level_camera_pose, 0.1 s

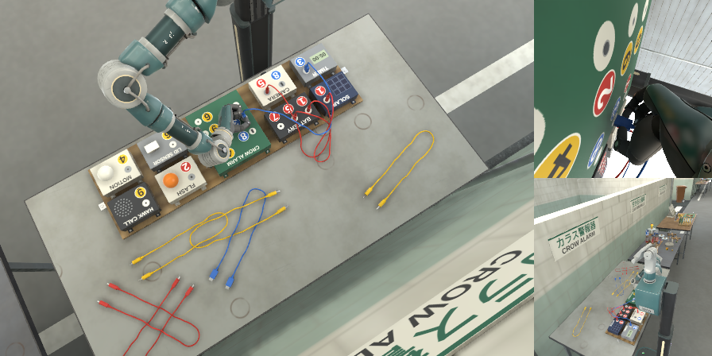R -67 1138 496, 76 48 44, -52 4 85, 5, tips 16 32 107, 18 60 108, 6 45 63, -10 43 56, -22 42 51. Base. Camera 1187, 0 97 24, 100 0 0
R483784374576548544448504585005t500500500i500500500m500500500r500500500l500500500 B500500500

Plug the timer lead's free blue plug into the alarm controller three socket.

R483786374575549543448504585000t506525483i506476481m500500501
